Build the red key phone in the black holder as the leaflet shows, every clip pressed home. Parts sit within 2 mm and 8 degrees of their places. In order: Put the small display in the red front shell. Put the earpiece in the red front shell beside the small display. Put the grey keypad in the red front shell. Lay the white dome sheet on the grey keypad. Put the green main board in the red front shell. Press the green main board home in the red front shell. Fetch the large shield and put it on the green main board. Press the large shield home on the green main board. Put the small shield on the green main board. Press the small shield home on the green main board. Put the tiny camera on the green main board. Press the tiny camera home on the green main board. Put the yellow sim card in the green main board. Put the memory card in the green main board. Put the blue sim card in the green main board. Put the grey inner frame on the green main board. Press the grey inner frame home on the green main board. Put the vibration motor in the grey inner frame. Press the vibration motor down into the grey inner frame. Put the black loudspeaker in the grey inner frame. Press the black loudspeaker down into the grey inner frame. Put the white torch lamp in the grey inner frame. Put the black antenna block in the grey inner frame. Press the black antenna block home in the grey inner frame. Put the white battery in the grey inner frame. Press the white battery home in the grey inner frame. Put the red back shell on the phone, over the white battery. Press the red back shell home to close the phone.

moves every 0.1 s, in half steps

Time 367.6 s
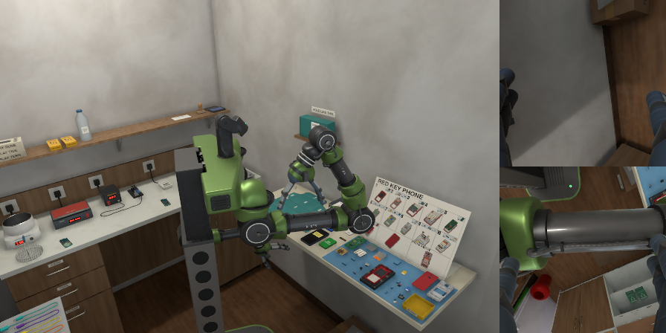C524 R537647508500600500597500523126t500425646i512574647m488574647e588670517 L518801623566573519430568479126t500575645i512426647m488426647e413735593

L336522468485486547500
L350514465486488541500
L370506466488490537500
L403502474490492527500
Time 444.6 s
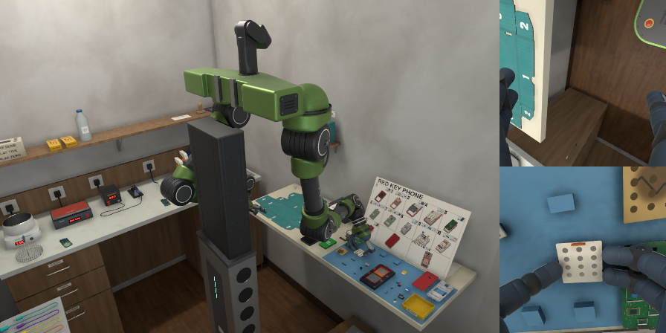C524 R612752567501600497446503584035t500473630i512525631m488525631e552677515 L492727601534589530434545440126t500575645i512426647m488426647e423646539

Ri500495500m500495500
Rt500506500i500495500m500495500
Rt500506500i500501500m500501500
Rt500501500i500499500m500499500
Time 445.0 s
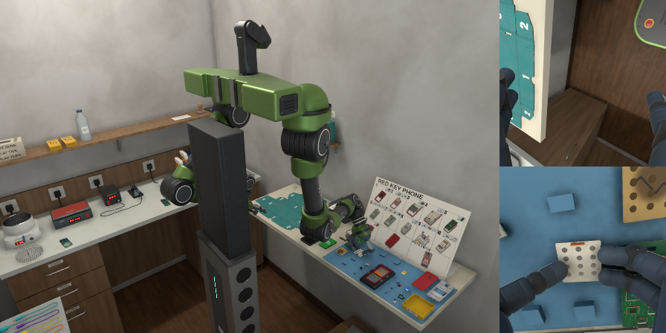C524 R612752567502600497446503584026t500478630i512522631m488521631e552677515 L492727601534589530434545440126t500575645i512426647m488426647e423646539

Rt500502498i500498499m500498499
Rt500503498i500496499m500496499
Rt500503498
hold
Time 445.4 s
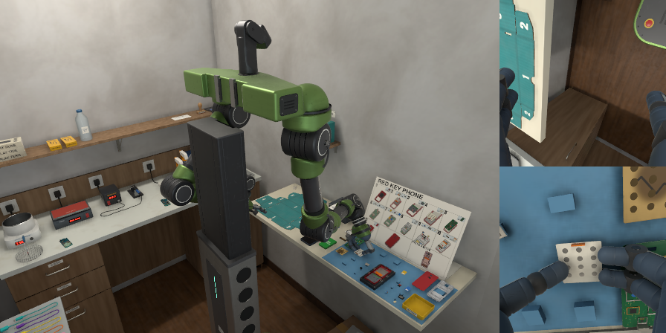C524 R612752567501600497446503584026t500479629i512521630m488521630e552677515 L492727601534589530434545440126t500575645i512426647m488426647e423646539

hold
R498498500
R500492500
R500488500
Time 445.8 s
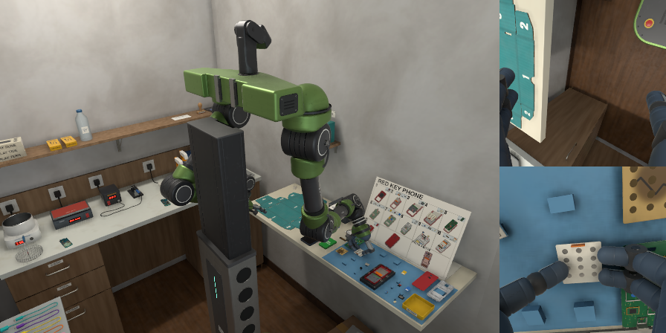C524 R612752567501600497446503584026t500479629i512521631m488521631e552677515 L492727601534589530434545440126t500575645i512426647m488426647e423646539

R500482496
R499482482
R500482460
R500484428500498500500
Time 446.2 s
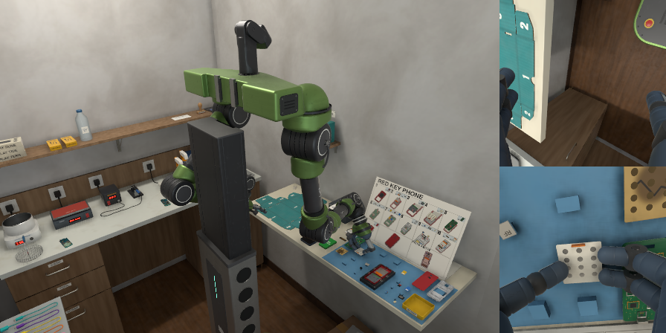C524 R612749565501600497446503584026t500478629i512521631m488521631e551678513 L492727601534589530434545440126t500575645i512426647m488426647e423646539

R500486398500496500500
R501486374502494500500
R500488360502492500500
R500492356
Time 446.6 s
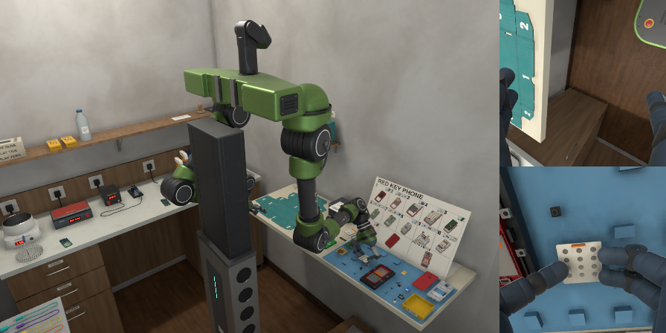C524 R612747551501600498444502583026t500478629i512521631m488521631e544680501 L492727601534589530434545440126t500575645i512426647m488426647e423646539

R500494362500494500500
R501498384498494500500
R499500408
R500504436498496500500
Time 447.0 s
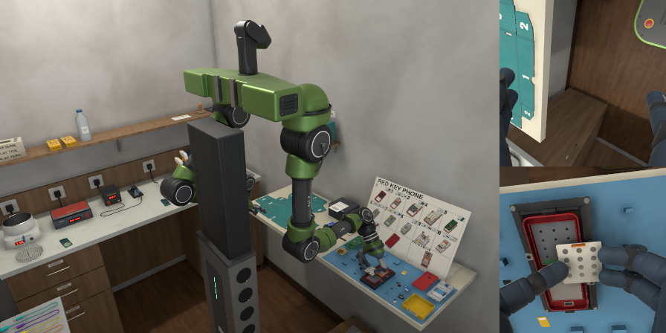C524 R613747529501600498441502581026t500478629i512521631m488521631e534680493 L492727601534589530434545440126t500575645i512426647m488426647e423646539

R498506458
R499506476
hold
hold
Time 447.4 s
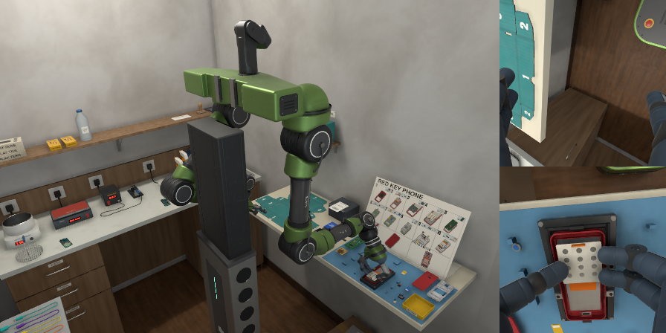C524 R613747524501600498440502580026t500478629i512521631m488521631e531680491 L492727601534589530434545440126t500575645i512426647m488426647e423646539

hold
hold
R500502500
R500504500502500502500
hold
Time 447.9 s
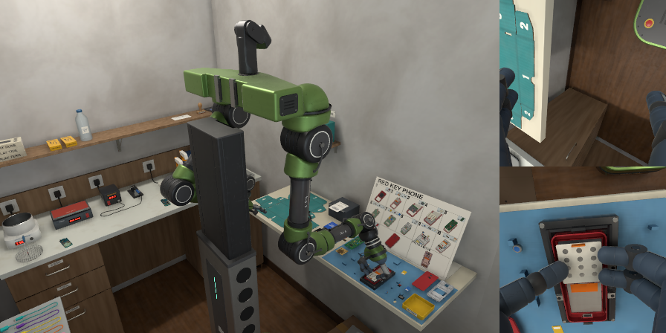C524 R613748524500600498440502580026t500478629i512521631m488521631e531680491 L492727601534589530434545440126t500575645i512426647m488426647e423646539

hold
Rt500502499i500498499m500498499
Rt500499500i500501500m500501500
Rt500496500i500503500m500503500
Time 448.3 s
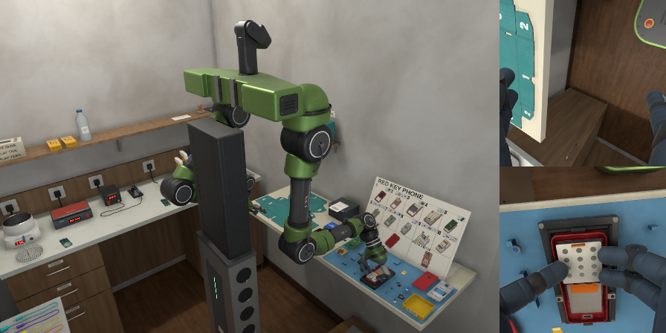C524 R613748524500600499440501580027t500478629i512522631m488522631e531680491 L492727601534589530434545440126t500575645i512426647m488426647e423646539

hold
Rt500496500i500503500m500503500
Rt500499500i500501500m500501500
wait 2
R500496500
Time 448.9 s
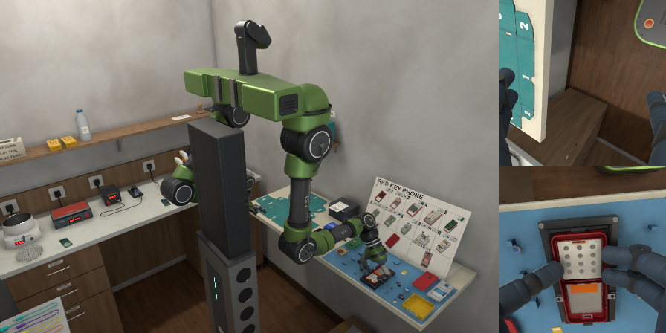C524 R613748524500600499440501580033t500475629i512525631m488524631e531680491 L492727601534589530434545440126t500575645i512426647m488426647e423646539

R500492502t500496500i500504500m500504500
R499488516t500494500i500505500m500505500
R500488536t500495500i500505500m500505500
R500488566
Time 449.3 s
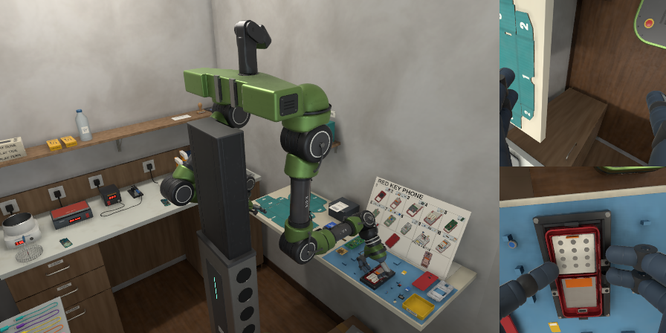C524 R613747526500600499440501580042t500469629i512529631m488529631e532680491 L492727601534589530434545440126t500575645i512426647m488426647e423646539

R499490594
R499490618500500498500
R498492632
R498492640
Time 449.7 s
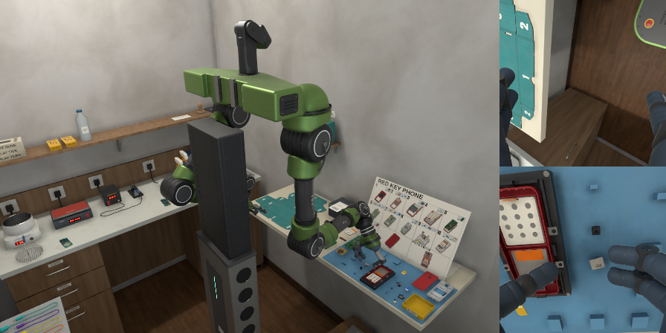C524 R613745543501600498440502580044t500469629i512530631m488530631e540680497 L492727601534589530434545440126t500575645i512426647m488426647e423646539

R498494644500500500500
R498496644
R498498644500500500500
R498498638
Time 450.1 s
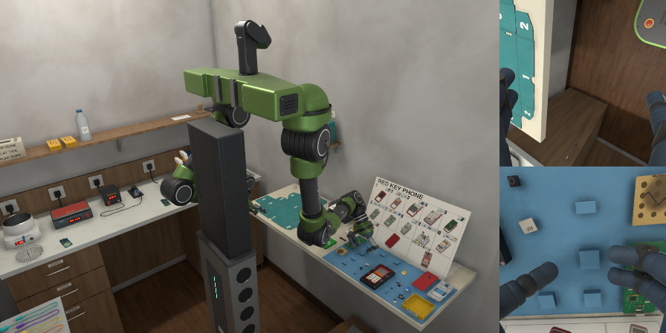C524 R612745562501600498441502580044t500469629i512530631m488530631e549678510 L492727601534589530434545440126t500575645i512426647m488426647e423646539

R497500628500500498500
R496502606
R497504582
R497504556
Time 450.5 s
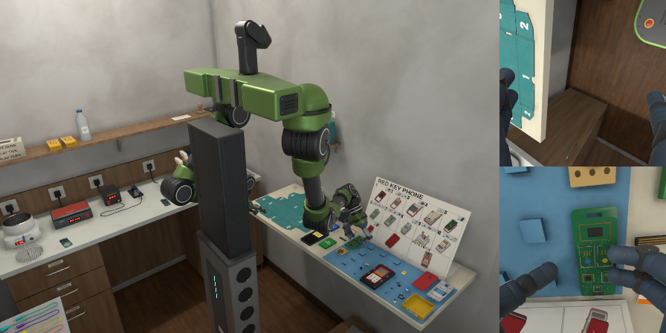C524 R612746582502600497441503580044t500469629i512530631m488530631e556674524 L492727601534589530434545440126t500575645i512426647m488426647e423646539

R500504536
R499504520
hold
hold
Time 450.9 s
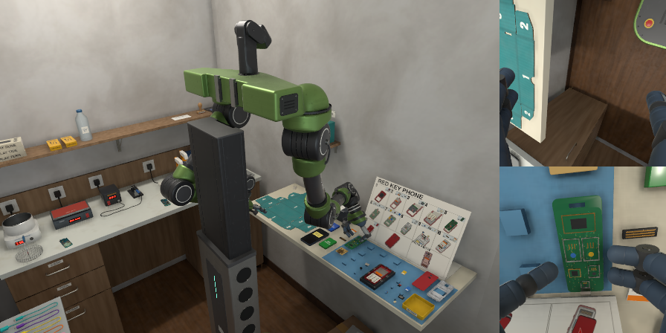C524 R612746585502600498441503580044t500469629i512530631m488530631e557673528 L492727601534589530434545440126t500575645i512426647m488426647e423646539

R500498500500500500500
hold
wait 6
R498512496
R498524496
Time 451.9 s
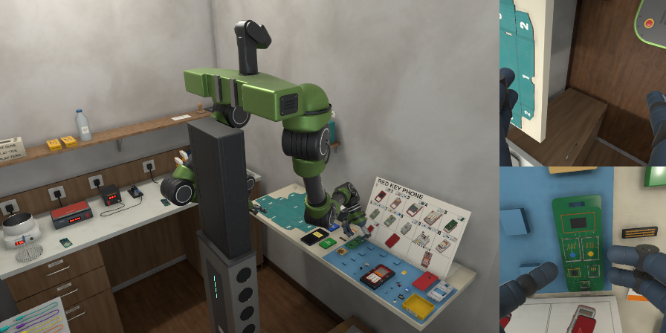C524 R612747585502600498441503580044t500469629i512530631m488530631e558672528 L492727601534589530434545440126t500575645i512426647m488426647e423646539

R498532496
R498528498
R500522500
R498514498
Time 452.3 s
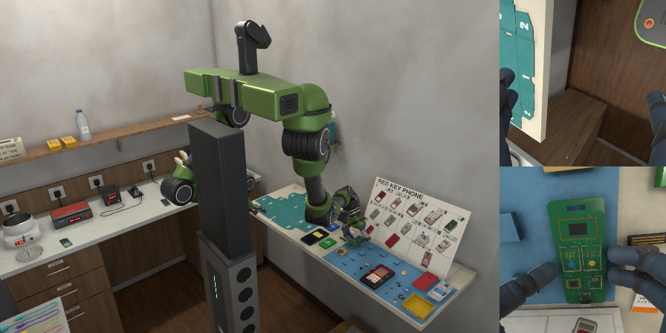C524 R612751585502600497441503580044t500469629i512530631m488530631e558672529 L492727601534589530434545440126t500575645i512426647m488426647e423646539

hold
hold
hold
Rt500505500i500495500m500495500
hold
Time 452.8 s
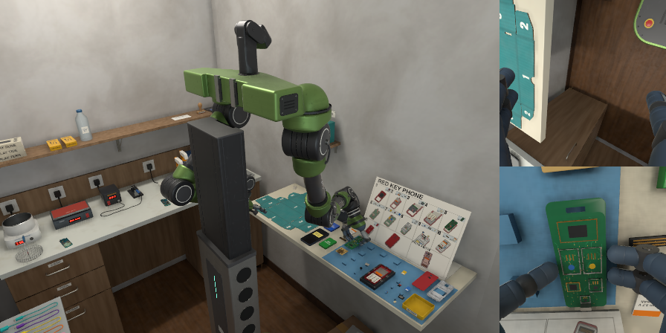C524 R612752585502600497441503580042t500470629i512529631m488529631e558672529 L492727601534589530434545440126t500575645i512426647m488426647e423646539

R500500500t500505500i500495500m500495500
Rt500505500i500495500m500495500
Rt500505500i500500499m500500499
Rt500501499i500499499m500499499
Rt500503498i500498499m500498499
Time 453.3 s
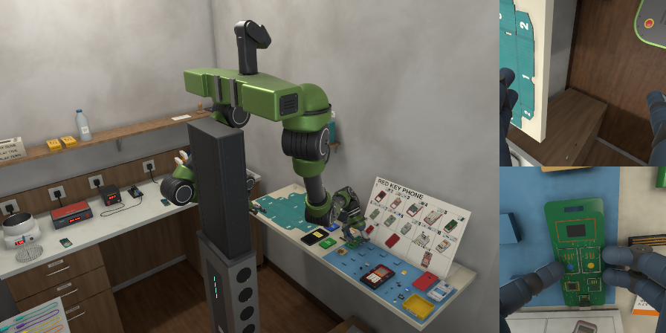C524 R612752585502600497441503580033t500475630i512525631m488525631e558672529 L492727601534589530434545440126t500575645i512426647m488426647e423646539

Rt500503498i500497499m500497499
hold
hold
R498496498
R498492498
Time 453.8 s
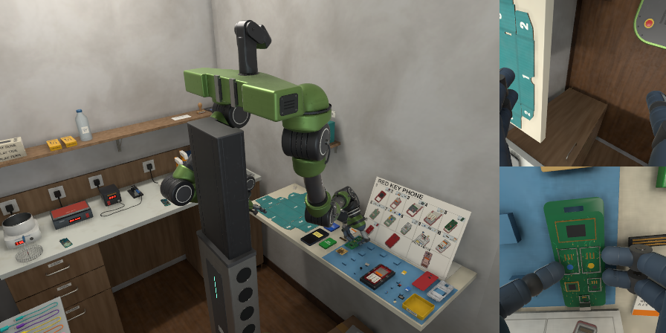C524 R612752585502600498441503580033t500475629i512525630m488525630e558672529 L492727601534589530434545440126t500575645i512426647m488426647e423646539

R500486498
R500482496
R501480484
R502480466
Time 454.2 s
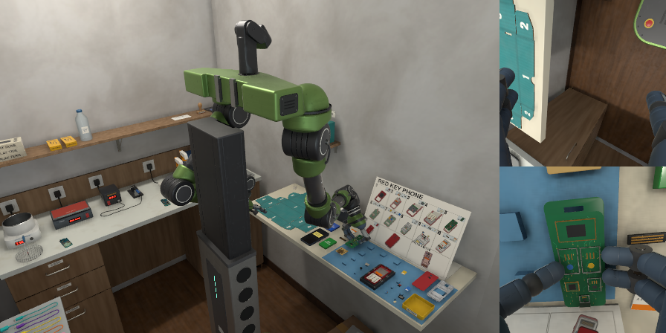C524 R612749584502600498440503580033t500475629i512525630m488525630e558672528 L492727601534589530434545440126t500575645i512426647m488426647e423646539

R505480440
R509482414
R512484391
R513486373
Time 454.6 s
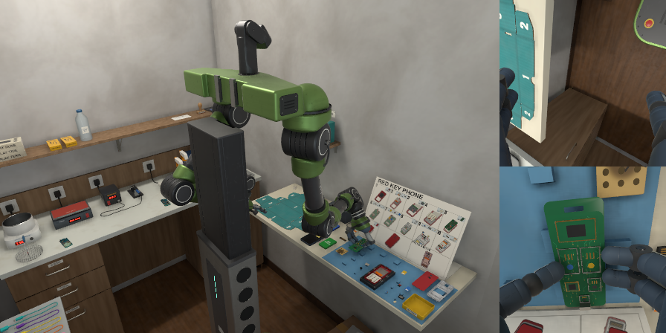C524 R613747572502600498441503580033t500475629i512525630m488525630e554676519 L492727601534589530434545440126t500575645i512426647m488426647e423646539

R514488365
R514492363
R514494363
R514496363
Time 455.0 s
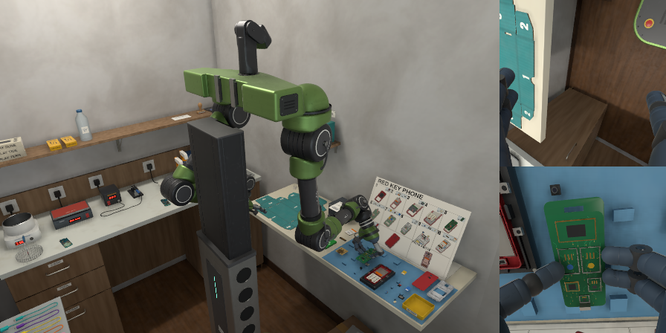C524 R616746551502600498440503580033t500475629i512525630m488525630e547679505 L492727601534589530434545440126t500575645i512426647m488426647e423646539

R513498371
R511502380
R508506402
R506508424
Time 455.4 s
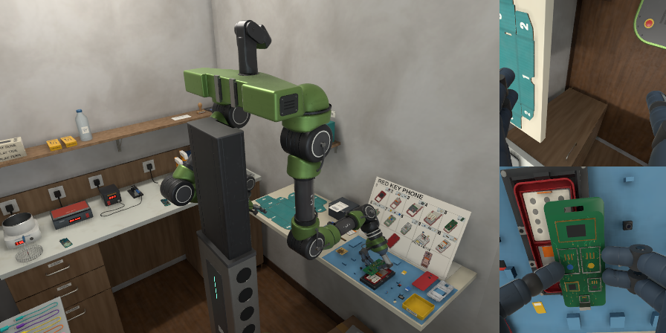C524 R618746533502600498441503580033t500475629i512525630m488525630e540680497 L492727601534589530434545440126t500575645i512426647m488426647e423646539

R505508448
R504510466
hold
hold
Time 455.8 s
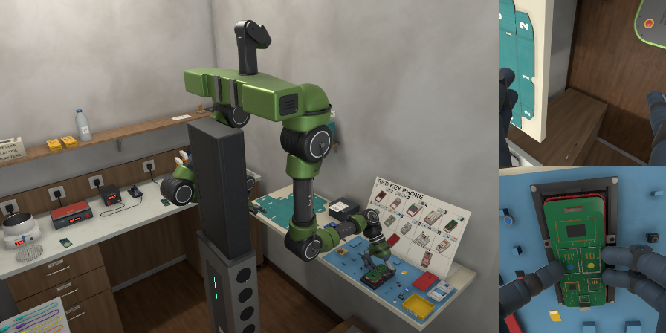C524 R619747528502600498440503580033t500475629i512525630m488525630e537680495 L492727601534589530434545440126t500575645i512426647m488426647e423646539

hold
hold
R498502500
R498506500502502500500
hold
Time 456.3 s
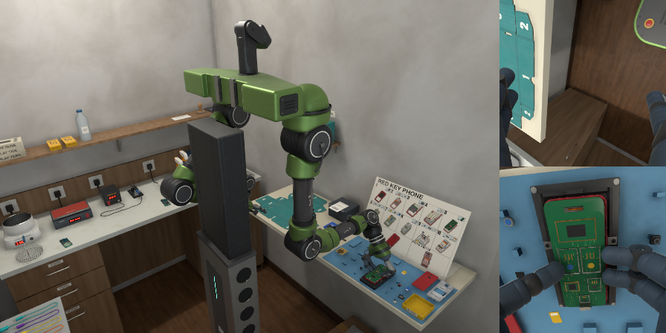C524 R618748528502600498441503581033t500475629i512525630m488525630e537680495 L492727601534589530434545440126t500575645i512426647m488426647e423646539

hold
Rt500501500i500499500m500499500
R500500500t500498500i500502500m500502500
Rt500496500i500503500m500503500
Rt500495500i500504500m500504500
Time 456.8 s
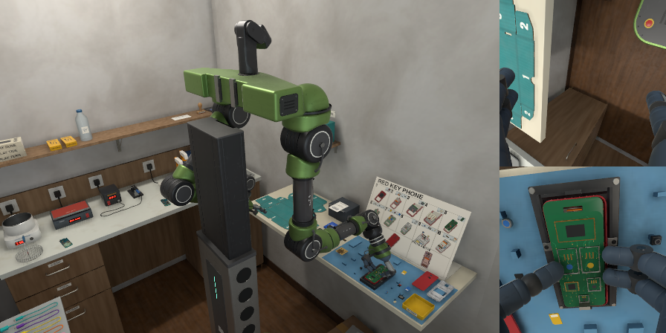C524 R618748528502600499441502581035t500473629i512526630m488526630e537680495 L492727601534589530434545440126t500575645i512426647m488426647e423646539

hold
Rt500497500
hold
hold
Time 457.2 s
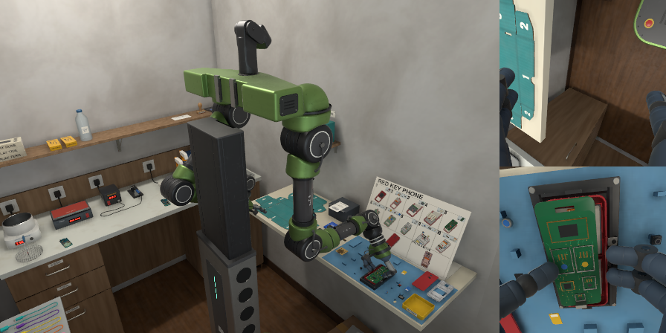C524 R618748528502600499441502581042t500469629i512529630m488529630e537680495 L492727601534589530434545440126t500575645i512426647m488426647e423646539

hold
Rt500500501
Rt500501501
hold
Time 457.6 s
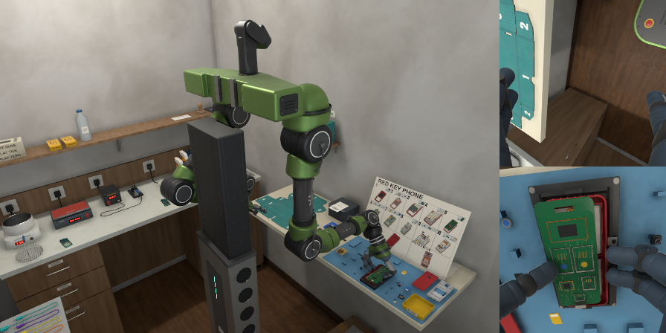C524 R619748528502600499441502581042t500469630i512529630m488529630e537680495 L492727601534589530434545440126t500575645i512426647m488426647e423646539

hold
Rt500501500
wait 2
R500496502
R500492502t500497499i500503500m500503500
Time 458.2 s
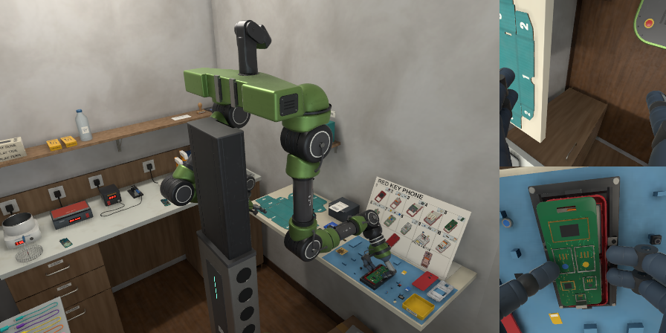C524 R618748528502600499441502581041t500470630i512529630m488529630e537680495 L492727601534589530434545440126t500575645i512426647m488426647e423646539

hold
R498498502500500502500t500496499
R498502500
R498506500t500498500
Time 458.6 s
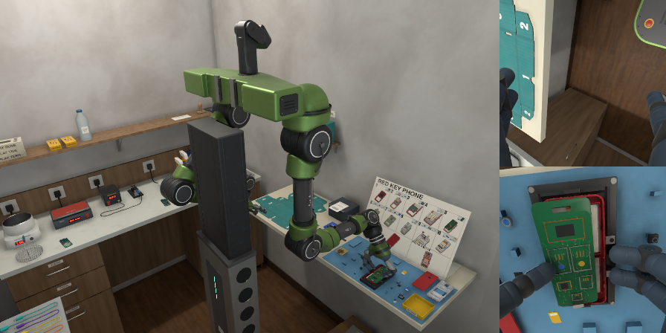C524 R618748528501600498441502581048t500466629i512531630m488531630e537680495 L492727601534589530434545440126t500575645i512426647m488426647e423646539

hold
R500504500
hold
Rt500501500
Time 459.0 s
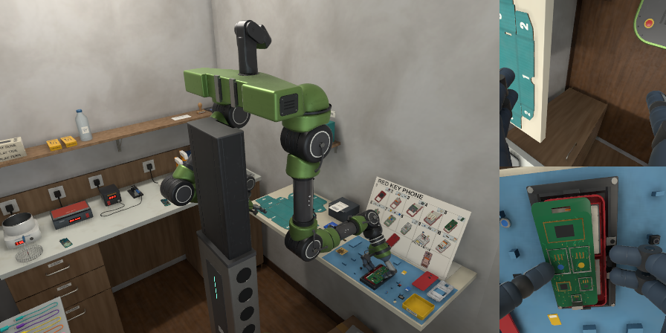C524 R618748528501600498441502581049t500466629i512531630m488531630e537680495 L492727601534589530434545440126t500575645i512426647m488426647e423646539

hold
hold
Rt500506500i500495500m500495500
hold
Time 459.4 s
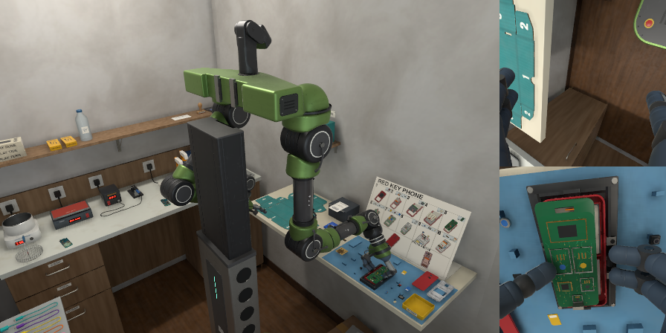C524 R618748528501600498441502581044t500469629i512530630m488530630e537680495 L492727601534589530434545440126t500575645i512426647m488426647e423646539

hold
Rt500501500i500499500m500499500
Rt500503499i500498500m500498500
Rt500504499i500497500m500497500
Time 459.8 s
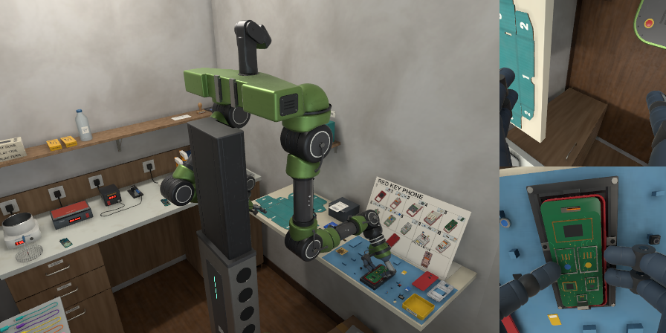C524 R618748528501600498441502581037t500472629i512527630m488527630e537680495 L492727601534589530434545440126t500575645i512426647m488426647e423646539

hold
Rt500503499i500497499m500497499
Rt500499501i500500501m500500501
Ri500501500m500501500
Rt500495502i500505501m500505501
Rt500496501m500504500
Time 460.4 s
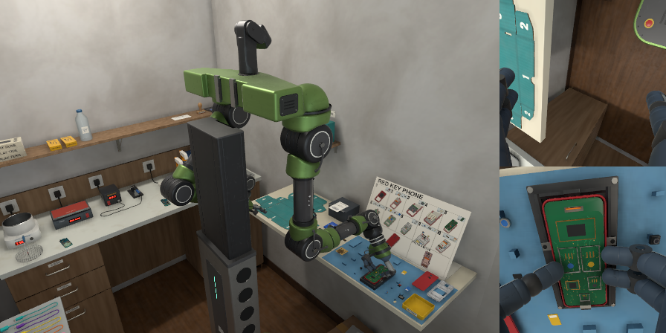C524 R618748528501600498441502581033t500474629i512525630m488525630e537680495 L492727601534589530434545440126t500575645i512426647m488426647e423646539

Rt500496500
Rt500496500
hold
Rt500499500
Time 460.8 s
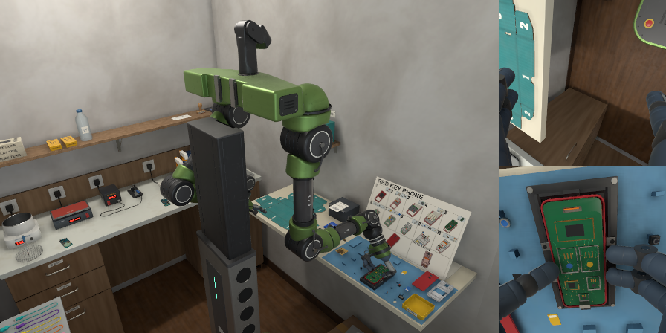C524 R618748528501600498441502581042t500469629i512529631m488528631e537680495 L492727601534589530434545440126t500575645i512426647m488426647e423646539

hold
Rt500501500
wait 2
R500494500
R500490500t500504500i500496500m500496500
R500488500t500512500i500488500m500488500
R500490498t500512500i500488500m500488500
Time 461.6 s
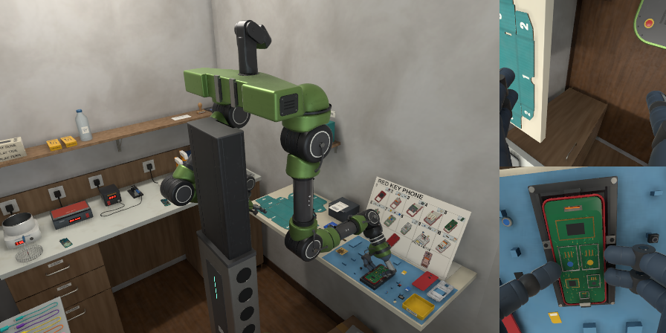C524 R618748528501600498441502581038t500472629i512527631m488527631e537680495 L492727601534589530434545440126t500575645i512426647m488426647e423646539

R500492498i500492500m500492500
R502494496t500502499i500498499m500498499
R502498496502500500500t500503500i500497500m500497500
R502502496t500501499i500498499m500499499
